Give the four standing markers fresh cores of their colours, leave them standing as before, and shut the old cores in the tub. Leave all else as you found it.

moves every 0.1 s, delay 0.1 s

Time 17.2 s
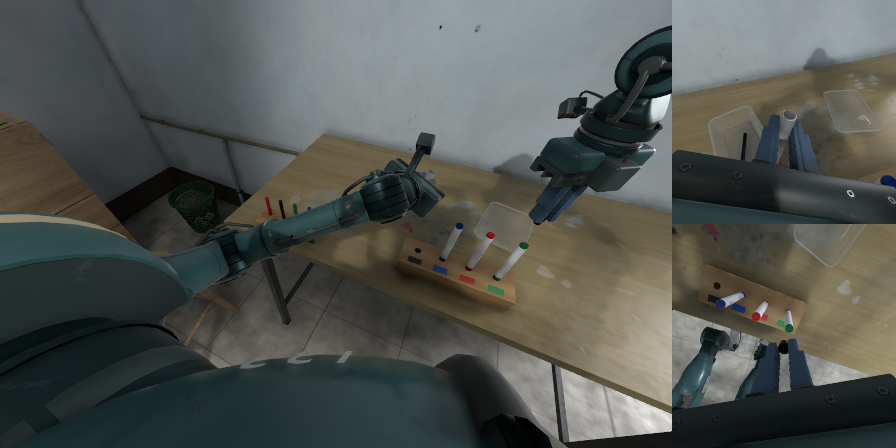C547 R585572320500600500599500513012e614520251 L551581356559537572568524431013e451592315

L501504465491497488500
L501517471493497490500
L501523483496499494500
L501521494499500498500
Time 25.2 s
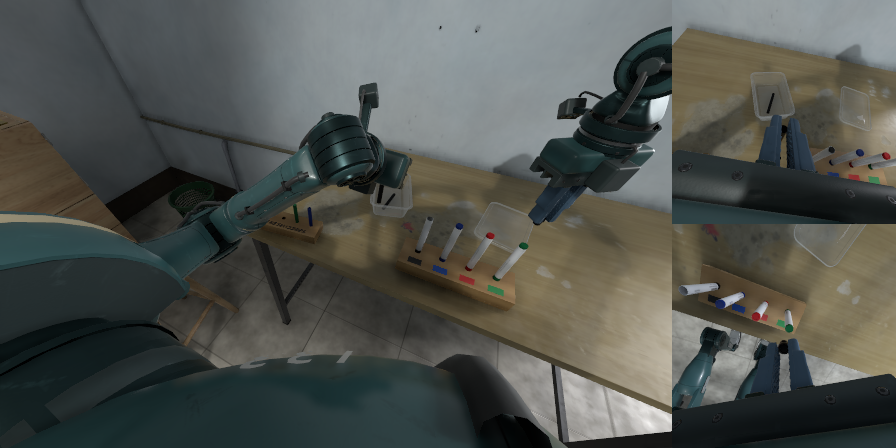C547 R585572320500600500599500513012e614520251 L531567346544557569584501446008e453583323

L551494481500511499500e537492502
L538505486500509499500
L522515492500506500500
L509514497
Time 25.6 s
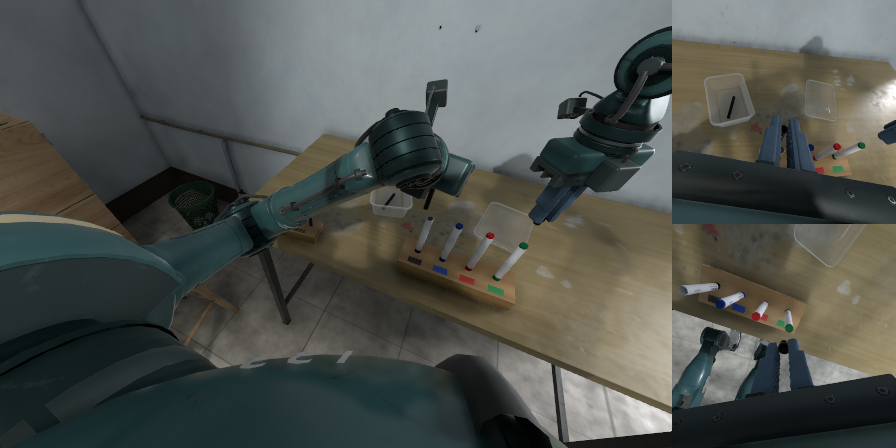C547 R585572320500600500599500513012e614520251 L549567339554557562575500434008e463583322

hold
hold
hold
L500502500
L500504501
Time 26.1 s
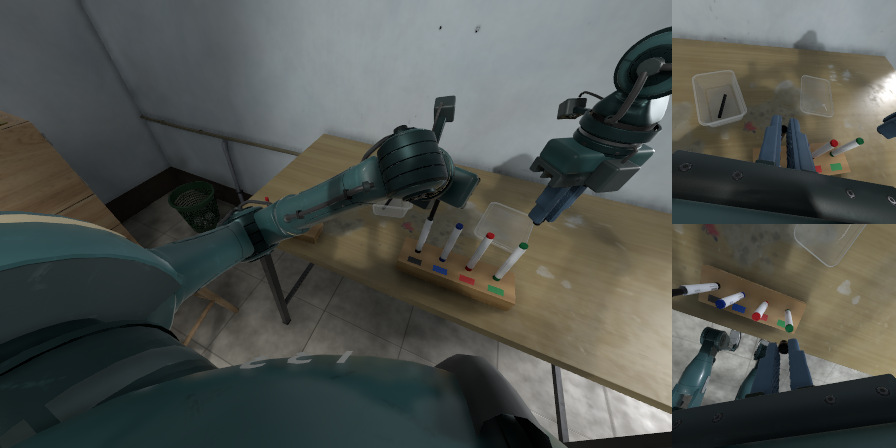C547 R585572320500600500599500513012e614520251 L551570339554557561575500433008e463583322

L500506501
L499507501
L499506500
hold
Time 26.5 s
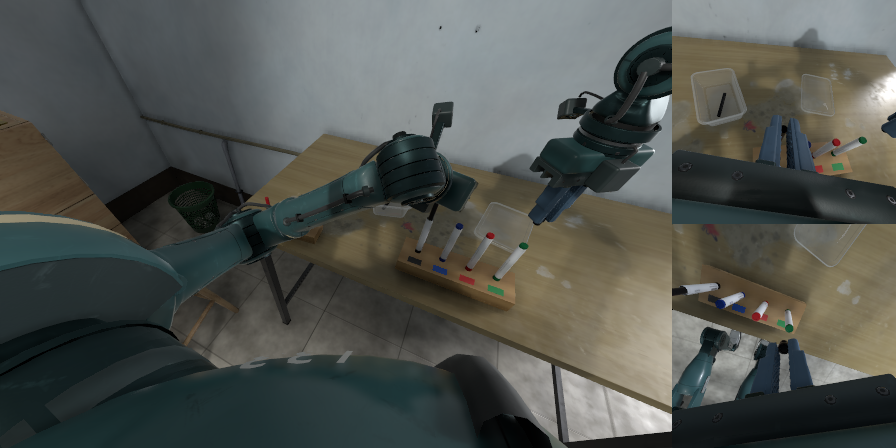C547 R585572320500600500599500513012e614520251 L551572339554557561575500433008e462585321

hold
hold
L500511500
L500522500
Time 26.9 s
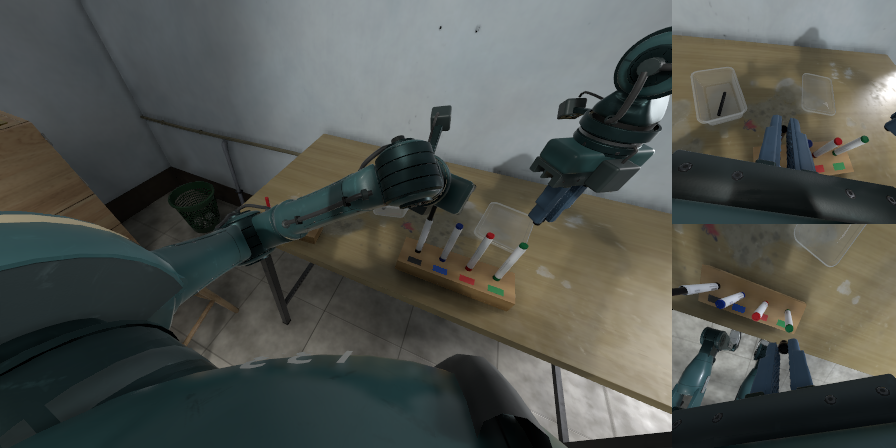C547 R585572320500600500599500513012e614520251 L551574339554557561575500433008e461586320

L500528500
L500527500
L500524500
L500518501
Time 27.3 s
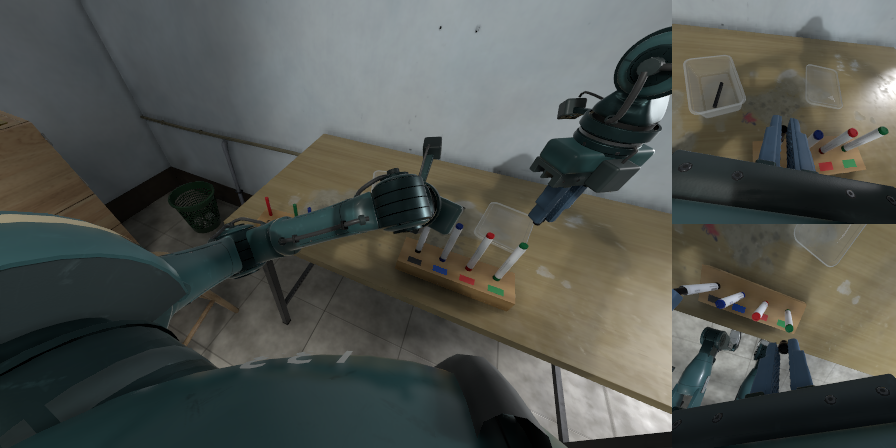C547 R585572320500600500599500513012e614520251 L551585339554557561575500433008e457590317

L500509500
L500503500500500500524
hold
L500500500
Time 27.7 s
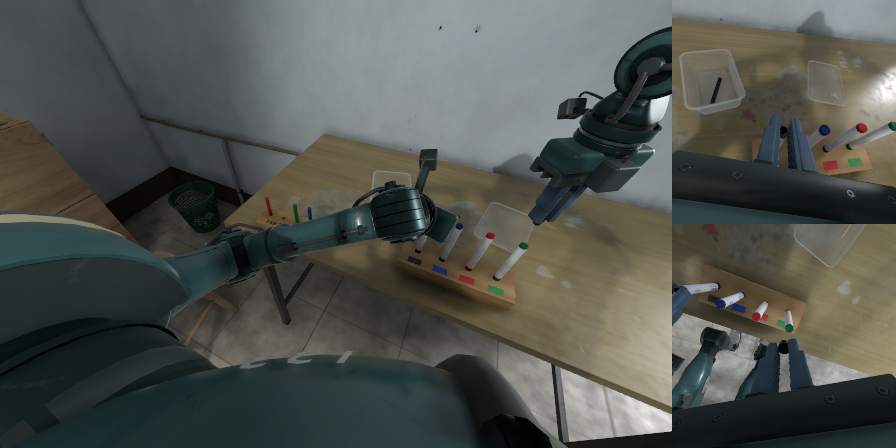C547 R585572320500600500599500513012e614520251 L551588339554557561575500433015e455592316

hold
hold
hold
R498501501 L500499499501500499500
R486503507 L496496496504500496500
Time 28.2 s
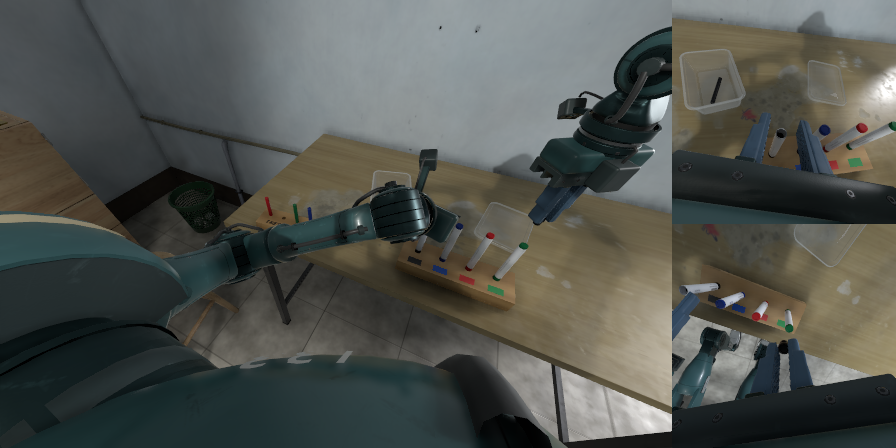C547 R585572320500600500599500513012e614520251 L551588339554557561575500433032e455592316

R472506515 L492494492508500492500
R462508519e477499526 L490494490511500490500e478508493
R459509521e473499527 L490497488511500490500
R458509521 L491508489508500493500
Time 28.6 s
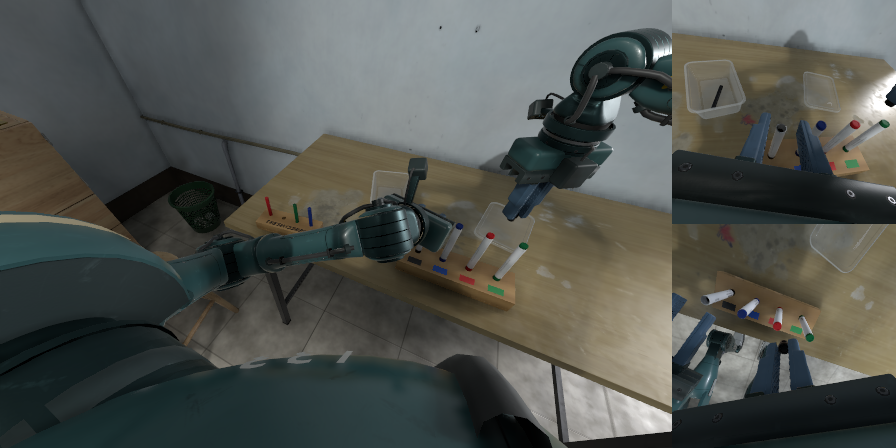C547 R575574325500600499599500513012e608520259 L548586336559545567575500434032e449594314

R458510521 L493520492505501496500
R462512519 L495523495503501498500
R466514517 L497518497
R475516513 L499510498
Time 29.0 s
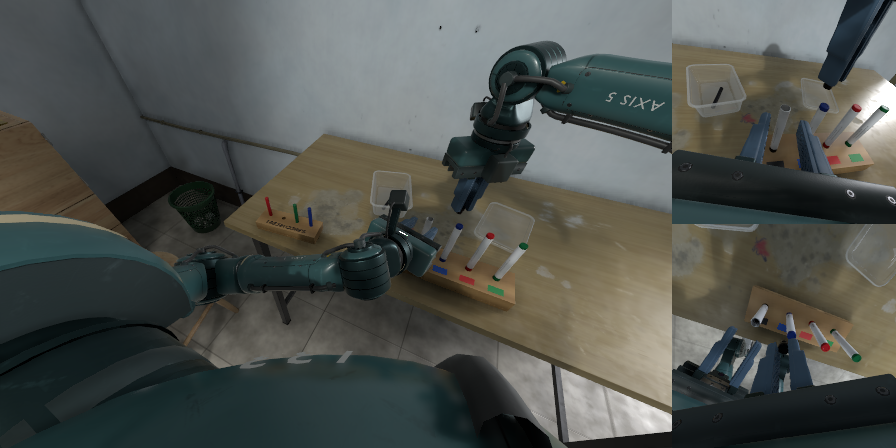C547 R557579334500600499599500513012e595523270 L545592332563534570574500433032e441598308

R483517508
R492511504501500500500
hold
hold
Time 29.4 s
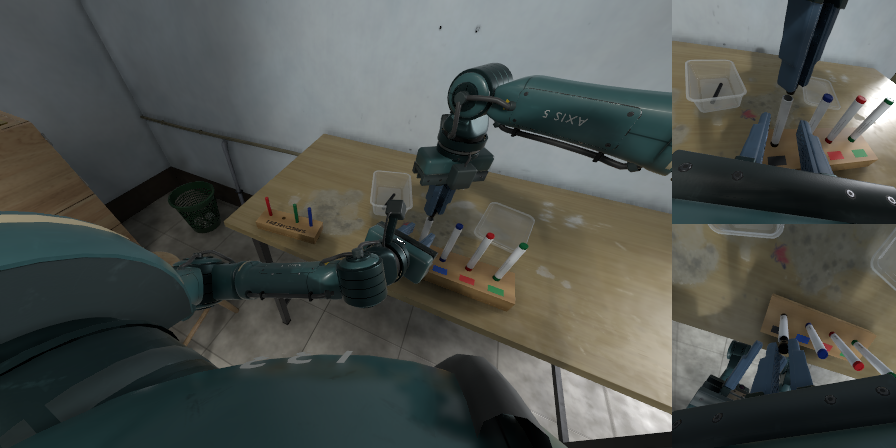C547 R549585338500600500599500513012e589526275 L545595332563534570574500433032e440599307

hold
R500501500
R500504500
R501507499
R500509499
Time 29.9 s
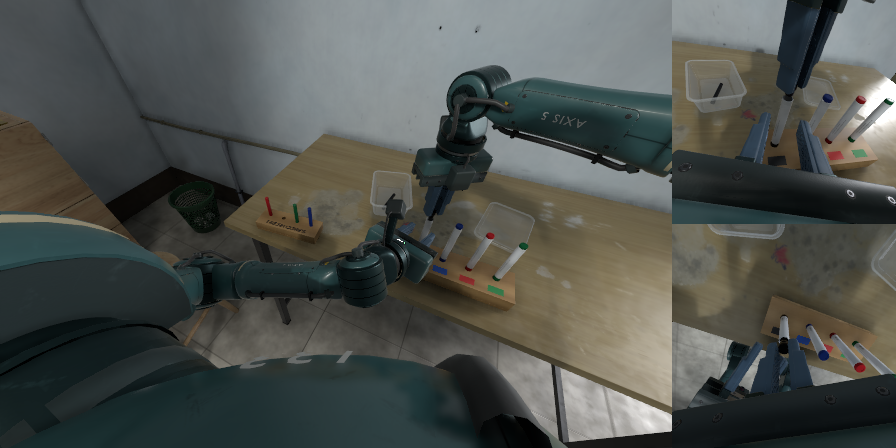C547 R549586338500600500599500513012e589526275 L545594332563534570574500433032e440599307

R500506500
hold
hold
hold
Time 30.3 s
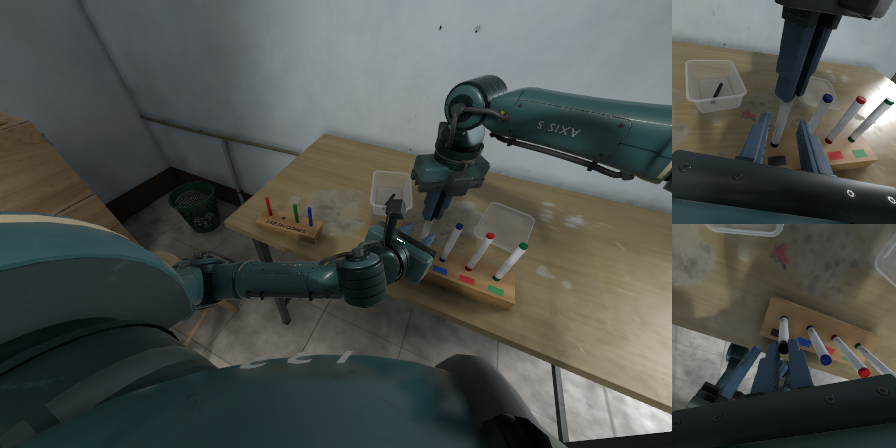C547 R549588338500600500599500513012e589528275 L545594332563534570574500433032e440599307

R500504500
R500509500
R500511500
R500513499
R501514499 L500501501
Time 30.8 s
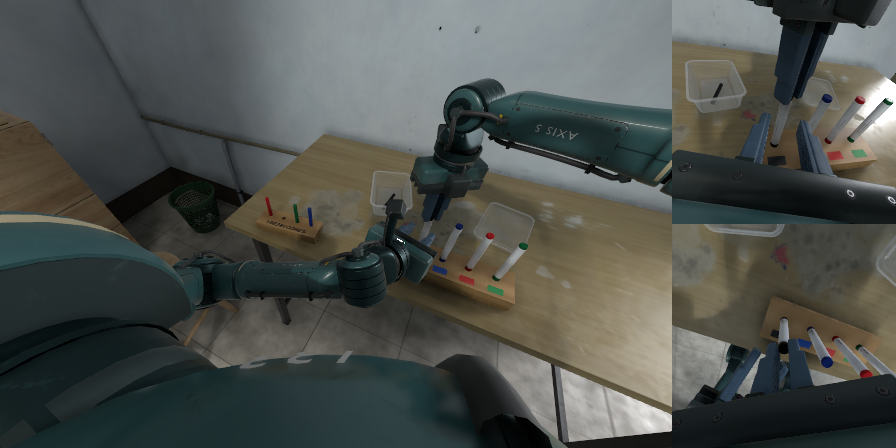C546 R549589339500600501599500512012e589528275 L545594332563534570574500433032e440599307

R501512499
R501507499
R501502499
R501497500
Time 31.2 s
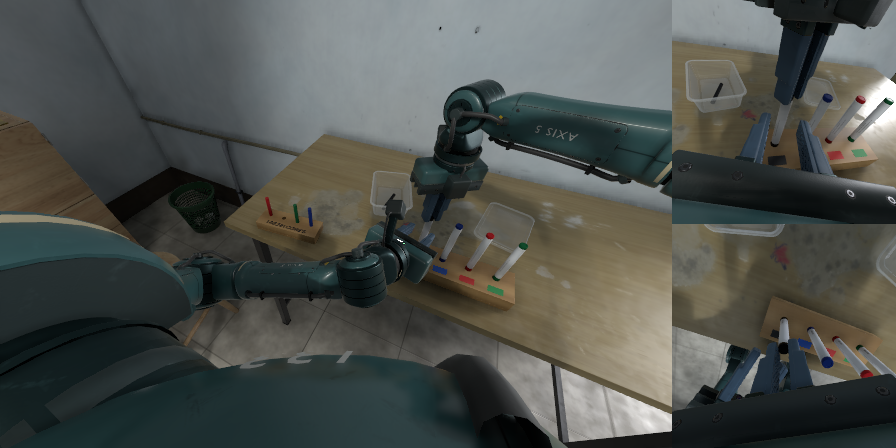C547 R549589338500600501599500512012e589528275 L545595332563534570574500433032e440599307

R500494500
hold
hold
R500499500
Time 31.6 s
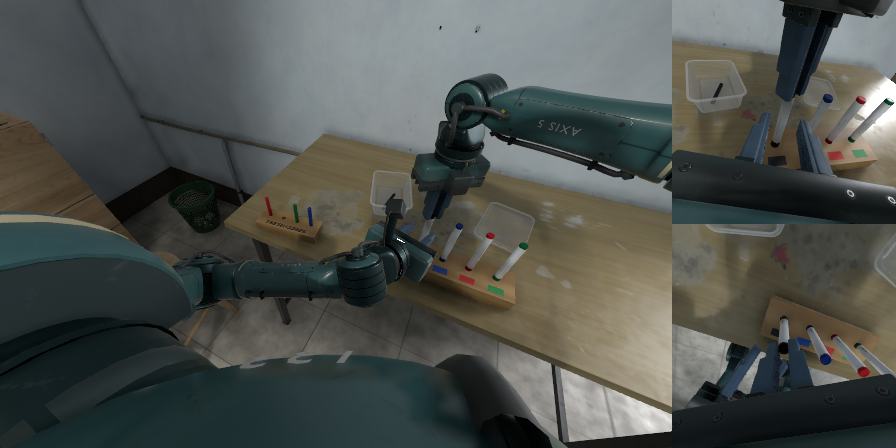C547 R549588338500600500599500513012e589528275 L545594332563534570574500433032e440599307

hold
hold
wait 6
L503500499
L515500493
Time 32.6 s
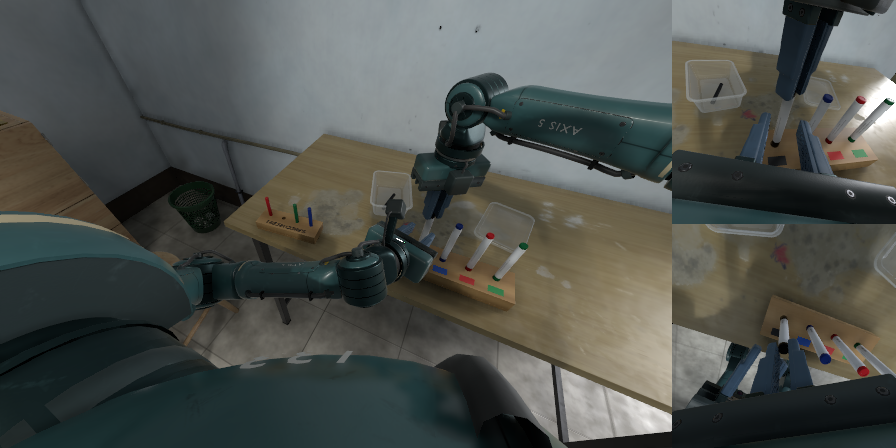C547 R549587338500600500599500513012e589528275 L545594332563534570574500433032e440599307

R500501500 L528500486e533508497
R500503500 L530500485e535507496
R500505500 L523500488e527504496
L513500493
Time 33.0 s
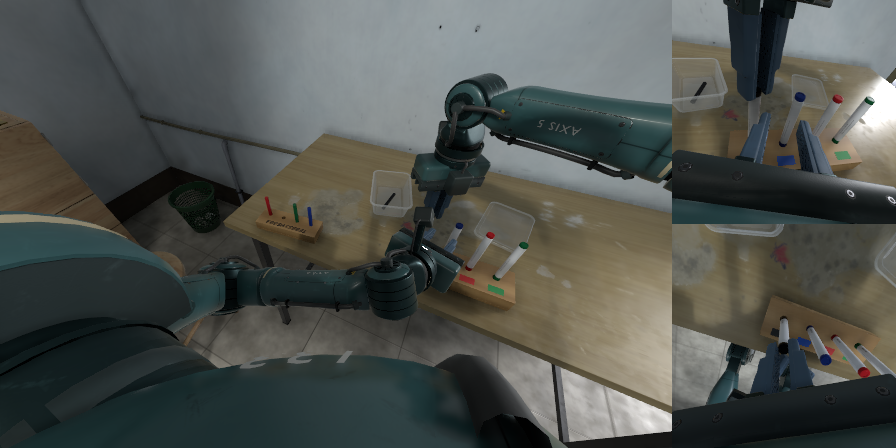C547 R549588338500600500599500513012e589528275 L555594327563534570574500433032e450601306

R500502500500500500516
hold
hold
hold
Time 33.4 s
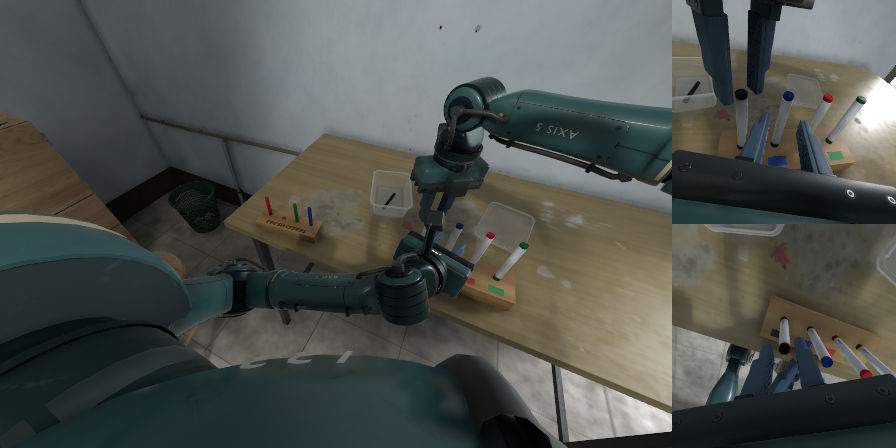C547 R549589338500600500599500512028e589528275 L557594326563534570574500433032e454602305

R501498499
R503489498
R507482497
R518485491
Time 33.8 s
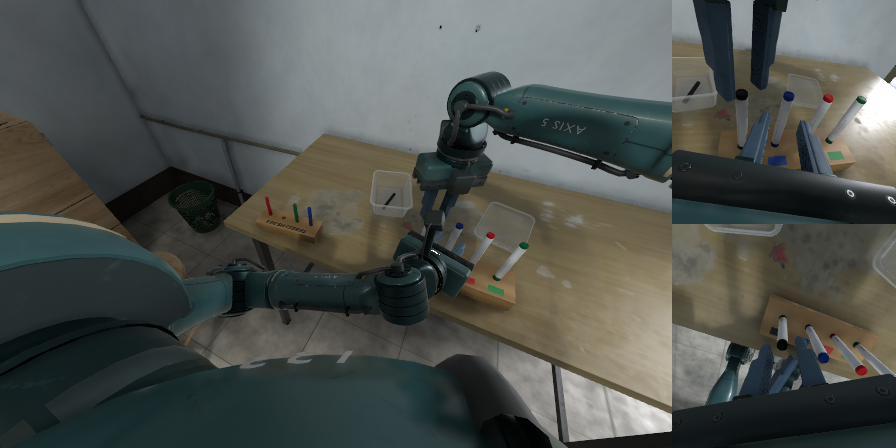C547 R551585337500600500599500513028e590526274 L557594326563534570574500433032e454602305

R529494486e524492484
R528499486
R519500490
R509501495
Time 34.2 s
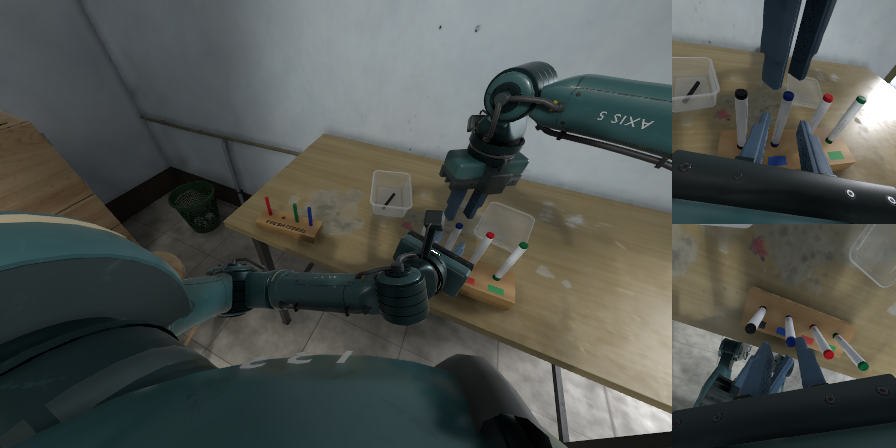C547 R560583333500600501599500513028e598524269 L557594326563534570574500433032e454602305

hold
hold
hold
R500506501499500500500 L505502506
R500512501 L510505512500499500500
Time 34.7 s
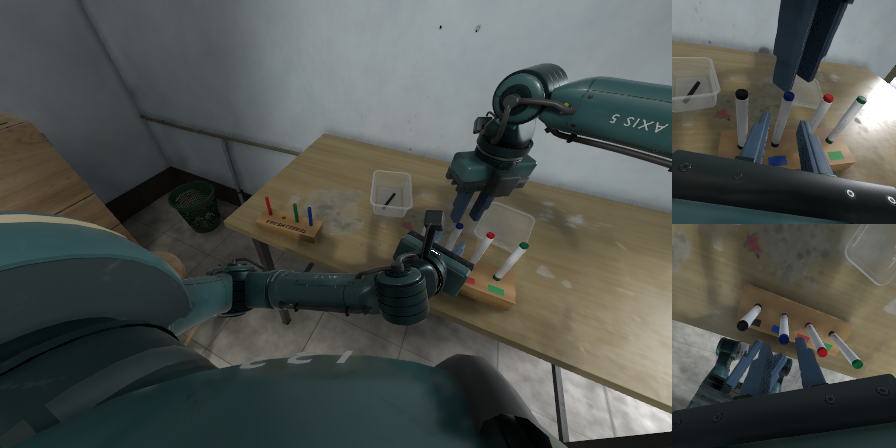C547 R562583332500600500599500513028e600524267 L557594326563534570574500433032e454602305

R500514501 L512506515
R500511500 L512506513
R500507500 L510506511
L508505509
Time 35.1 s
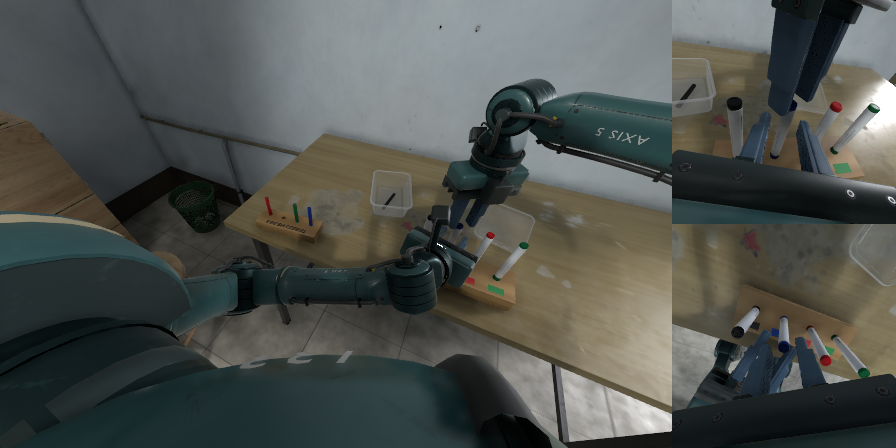C547 R562589332500600500599500513028e600527268 L562597332562534570575500434032e458601306

L505502506
hold
L500500500
R500499500500500500472 L500500500500500500468
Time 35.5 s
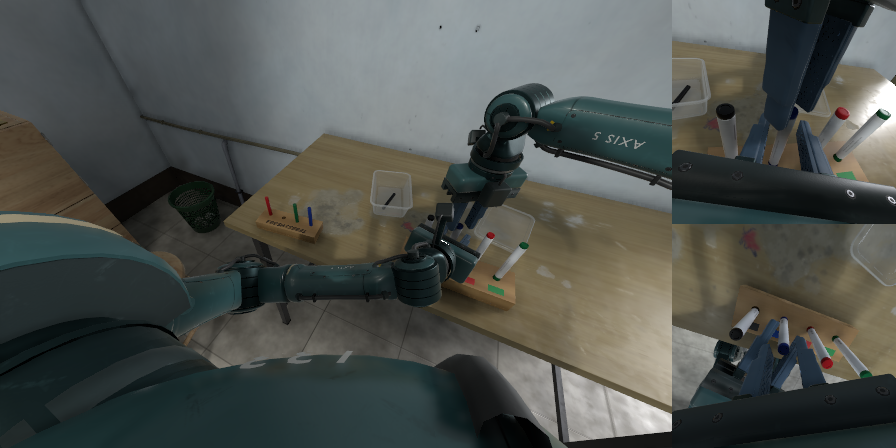C547 R562589332500600500599500513028e600527268 L564598334562534570575500434032e459601306

hold
hold
hold
hold
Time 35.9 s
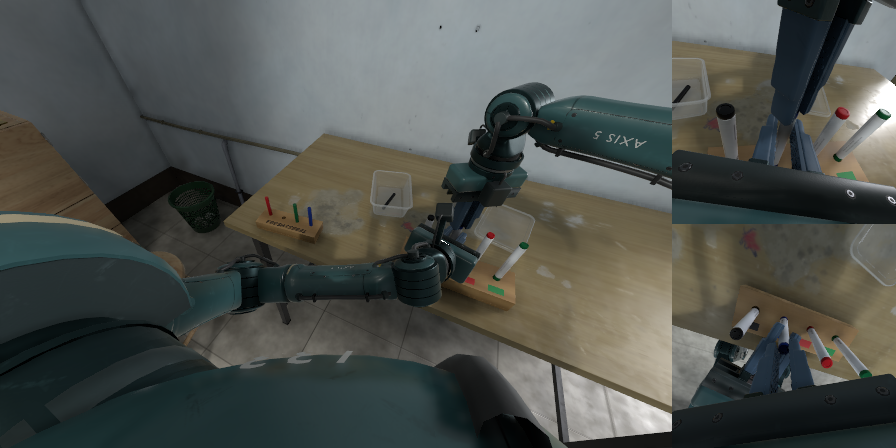C547 R562589332500600500599500513013e600527268 L564598334562534570575500434014e459601306

L499500500
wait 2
R501497500
R501493500
R500489500
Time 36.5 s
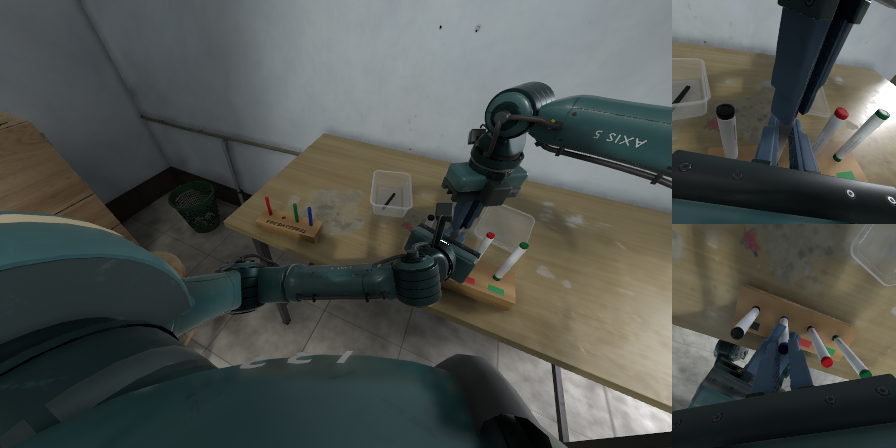C547 R562588332500600499599500513012e600527268 L564597334563534570575500434013e458601306

R500486500
R500483500
R501485500
R500492500
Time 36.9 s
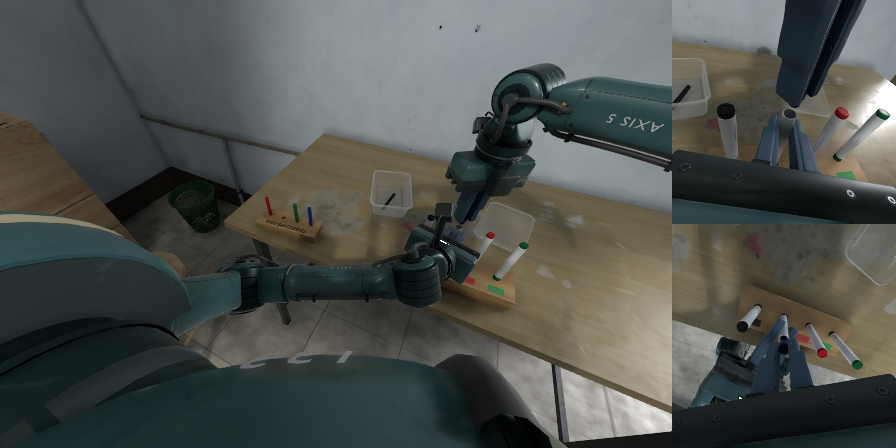C547 R562583332500600500599500513012e600524268 L564598334562534570575500434013e458601306

hold
L500500500
hold
R502500499
R515496493
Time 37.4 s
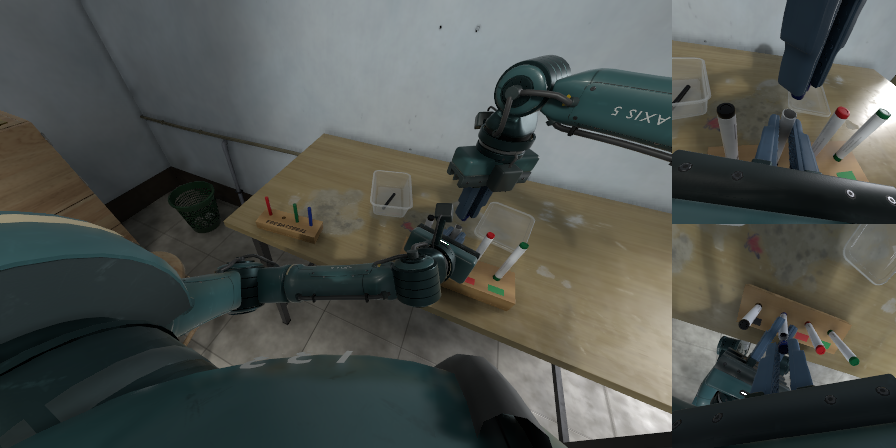C547 R562581332500600500599500513012e599524267 L564598334562534570575500434013e458601306

R529492486 L500497500
R537490481 L500483500e504493507
R539490480 L500466501e509488513
R539489480 L499457506501502503500e511482518
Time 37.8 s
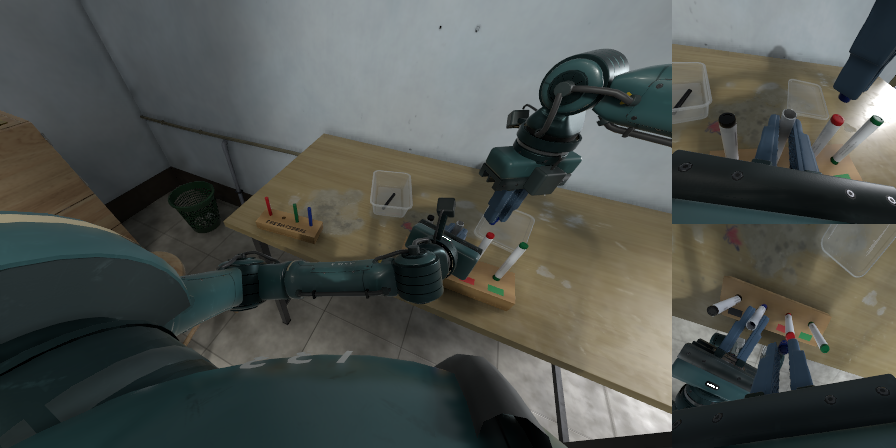C547 R574578326500600500599500513012e607523261 L564593334562534570575500434013e459600307

R539490480 L498458512502504507500e509477522
R537490481 L496472522504506511500e500475524
R534491483 L495490529506507514500e491476523
R527493487 L494501533506508515500
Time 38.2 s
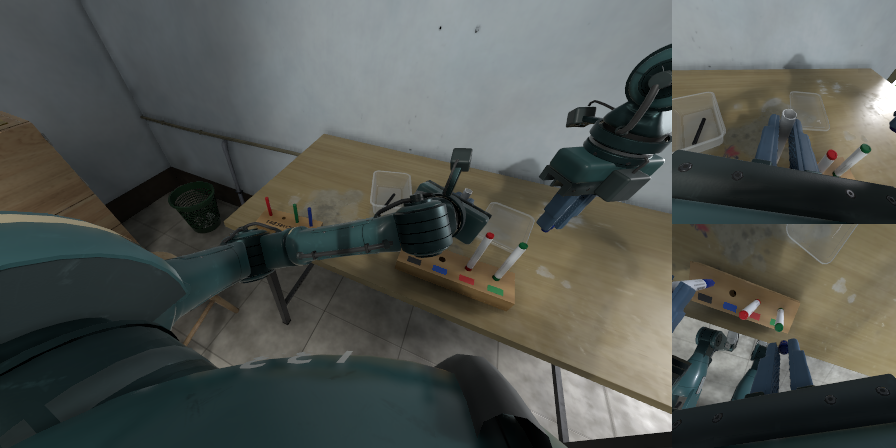C547 R590574318500600500599500513012e616521249 L563579341563539568569512429013e462591316

R520495490 L494505532506509516500
R511497495 L493507532506509516500
L493507532506509516500
L493507533506508516500
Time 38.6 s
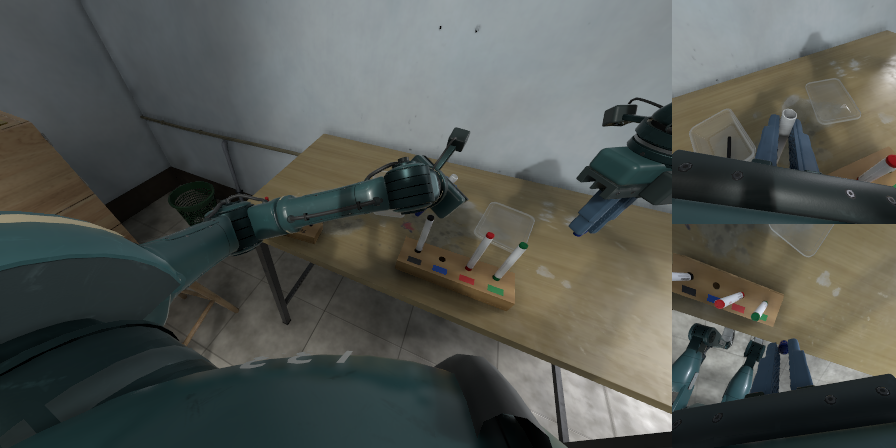C547 R598572314500600500599500513012e620521243 L560581355561547564554534423013e456581324

R500500500 L493507533506508516500
L493507532506508516500
L493507532506509516500
L492507532506509516500
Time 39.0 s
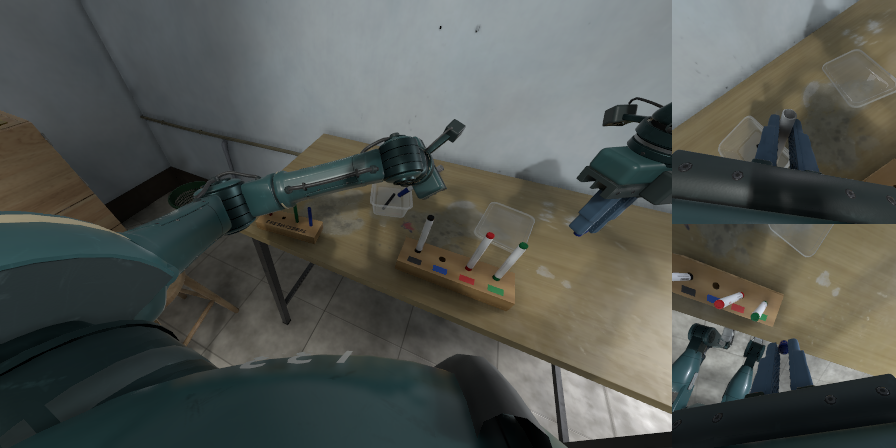C547 R598572314500600500599500513012e620521243 L558585368557555561534552421013e454573328

L492508533506508516500
L493510532506508516500
L493513532506509516500
L492516533506509516500
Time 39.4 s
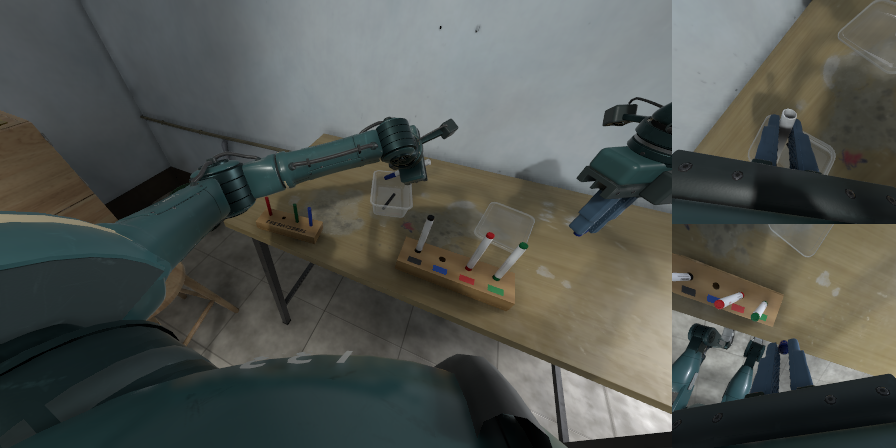C547 R598572314500600500599500513012e620521243 L554589384550564559507565424013e455564332

L492519533506508516500
L492522532506508516500
L493524531506508516500
L494522527506507514500
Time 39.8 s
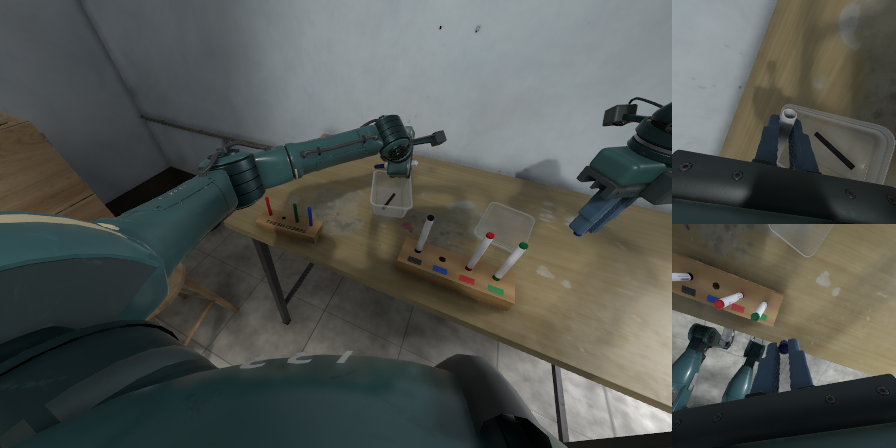C547 R598572314500600500599500513012e620521243 L551597397542569559485570430013e459562332

L496517520506508512500
L497509511511519519500
L499504503517532529500
L500500500521538534500
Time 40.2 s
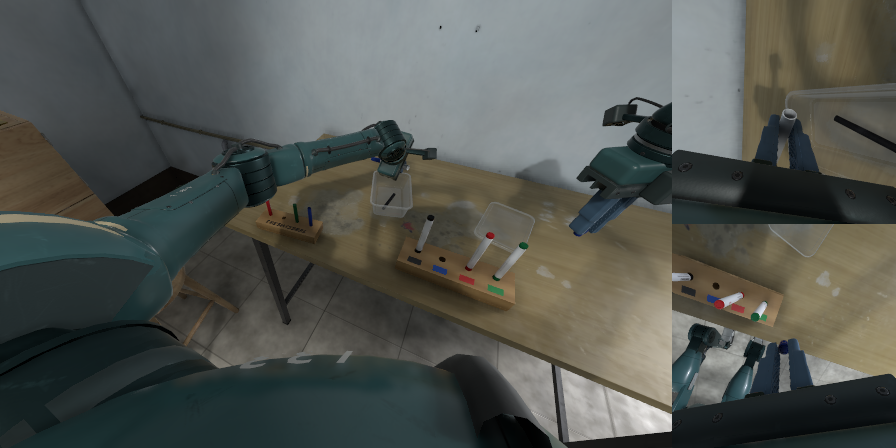C547 R598572314500600500599500513012e620521243 L550604404538570560452570447013e465560332

L500500500521539534500e500484504
L500499500520539534500
L499499500520540535500
L500500499520540534500
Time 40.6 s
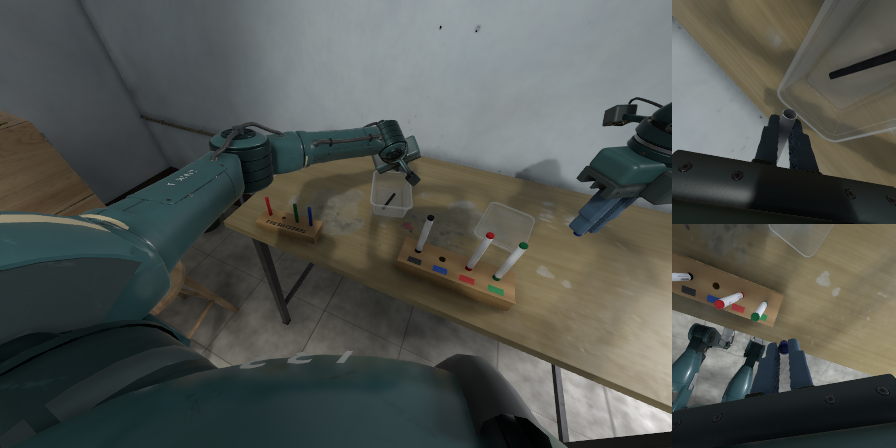C547 R598572314500600500599500513012e620521243 L550603404537571560409541508013e465554333

L500501500521537531500
L499507500519522517500
L498513499517507501500
L499514498515501492500
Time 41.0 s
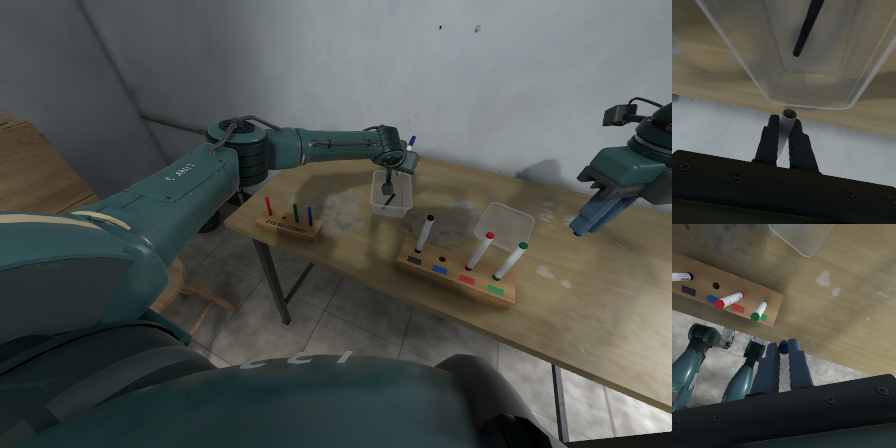C547 R598572314500600500599500513012e620521243 L549605404539566564415500552013e464551334

L500510498515501490500
L501505499515500491500
L500503500514500492500
L500501500508500495500
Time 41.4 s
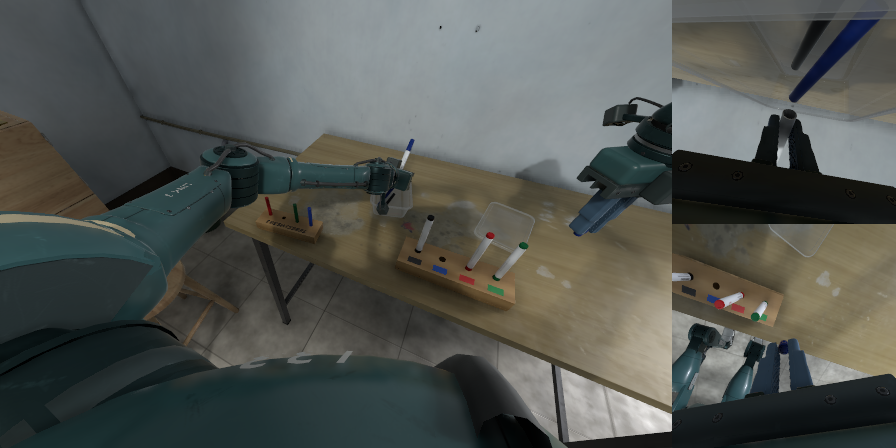C547 R598572314500600500599500513012e620521243 L549609403547544576415501552013e458561333

L500500500503500498500
hold
hold
hold
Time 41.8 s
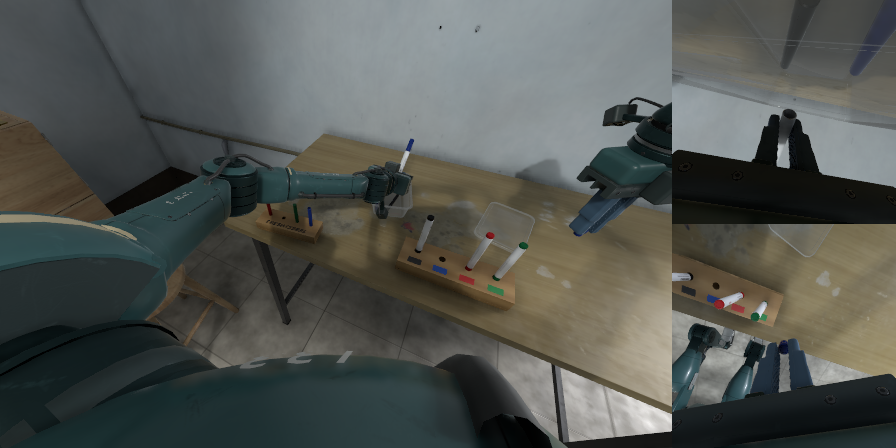C547 R598572314500600500599500513012e620521243 L549609403549539578415501553013e457565332

hold
hold
hold
L500498501
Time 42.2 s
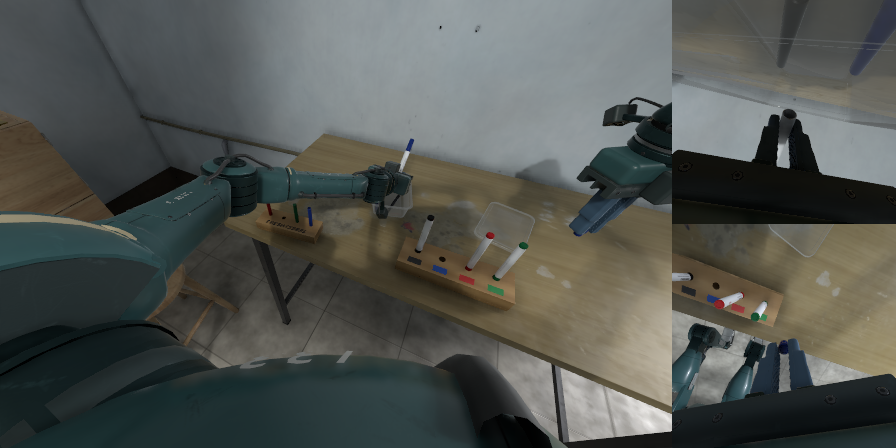C547 R598572314500600500599500513012e620521243 L549609403549539578415501552013e457565332

L501490502
L502481504
L503476505
L503476505
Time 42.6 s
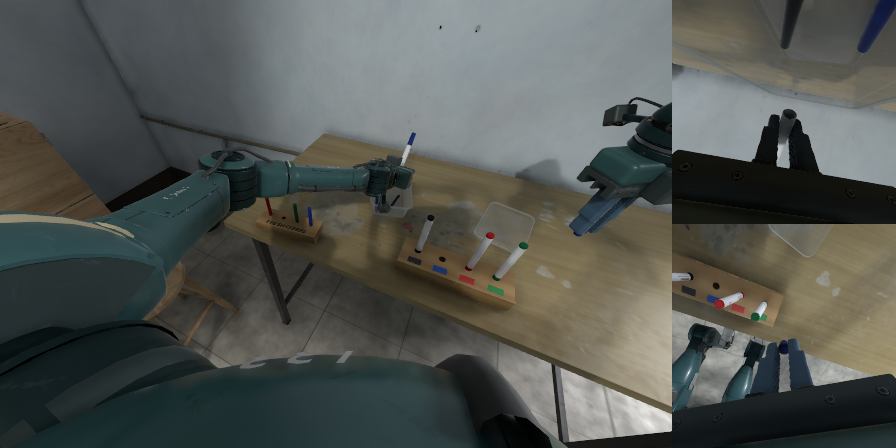C547 R598572314500600500599500513012e620521243 L550604405549539578415501553013e457562332

L503479504
L502482504498499497500
L501489502489492482500
L500496501479483465500
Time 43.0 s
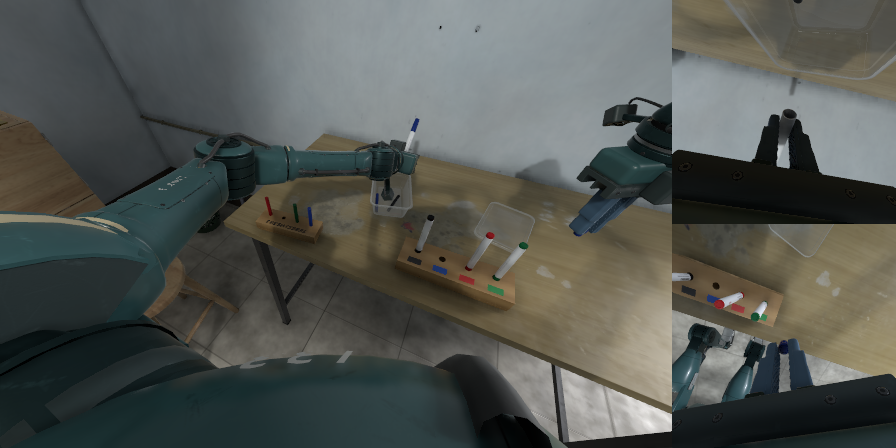C547 R598572314500600500599500513012e620521243 L551595406549539578414506551013e457557334

L500501500474479457500
L500500500474478456500e501524492
L500500500474478457500
L501500500473478456500
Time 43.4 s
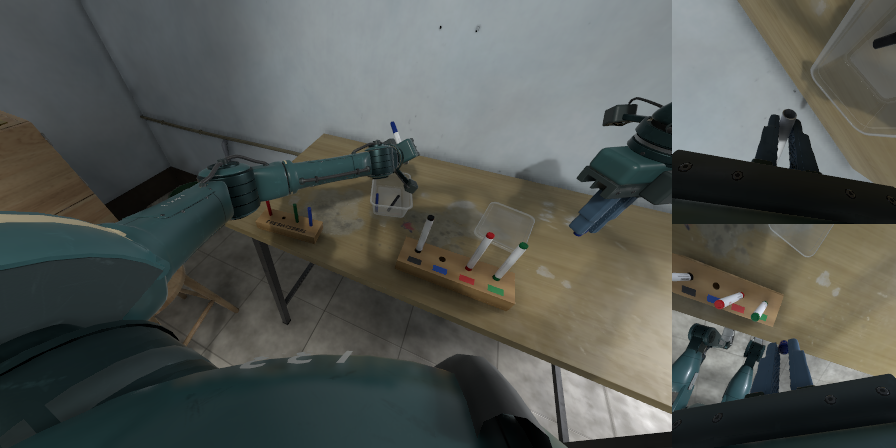C547 R598572314500600500599500513012e620521243 L551595406549539578429569510013e457566331

L500501500473478455500
L499501500474478456500
L500500500474478456500
L501498498475480458500
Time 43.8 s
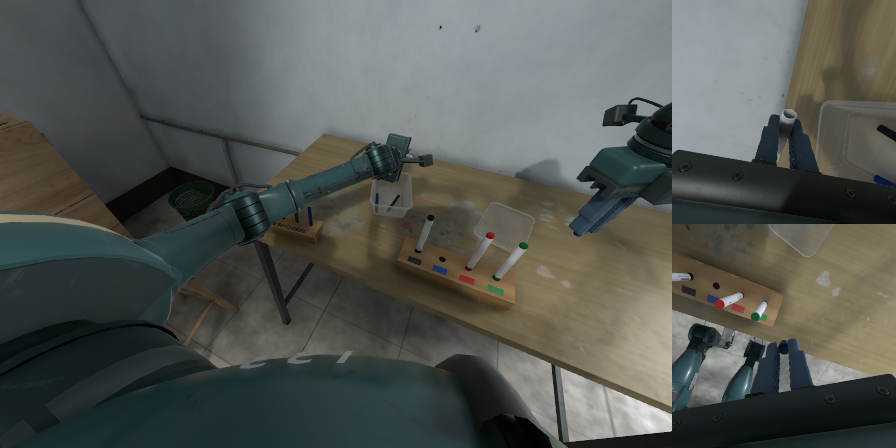C547 R598572314500600500599500513012e620521243 L551595406549539578490591461013e459577326

L502492487482486470500
L504483475489493483500
L507476465492496488500
L509475458491497487500
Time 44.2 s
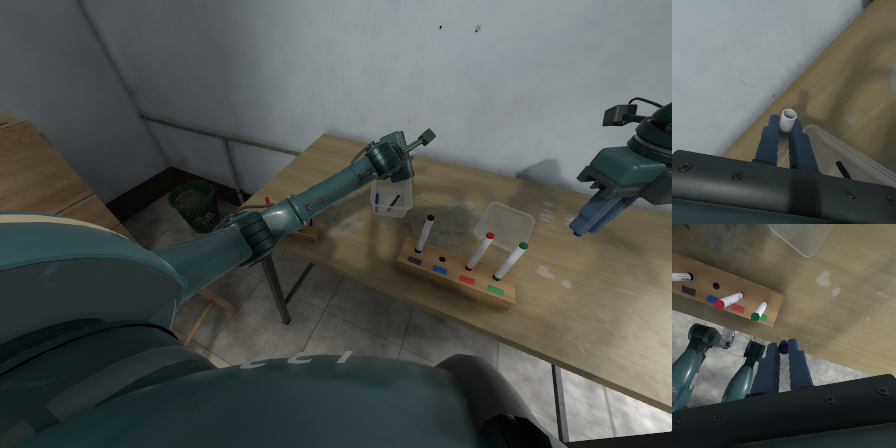C547 R598572314500600500599500513012e620521243 L553588397550539577534573441013e462586320

L509478454491497486500
L509483454491496485500
L510490454490496485500
L510494454490496486500
